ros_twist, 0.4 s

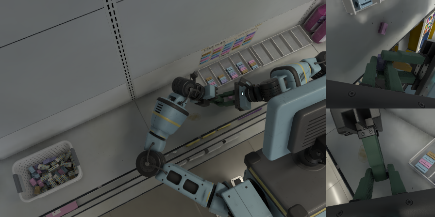R 436 74 1077, 37 67 -65, 87 -49 -1, 28. L 439 81 1071, -36 -68 -65, -32 -56 76, 16. Base. Camera 177 484 2136, 30 -16 -94, -44 -90 1

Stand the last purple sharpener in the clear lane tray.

right_twist: {linear: {x: 0.001, y: 0.000, z: 0.000}, angular: {x: 0.00, y: 0.00, z: 0.00}}
right_gripper: {position: 0.023}
left_twist: {linear: {x: -0.002, y: 0.001, z: 0.000}, angular: {x: 0.00, y: 0.00, z: 0.01}}
left_gripper: {position: 0.031}
cmd_vel: {linear: {x: 0.000, y: 0.000}, angular: {z: 0.000}}
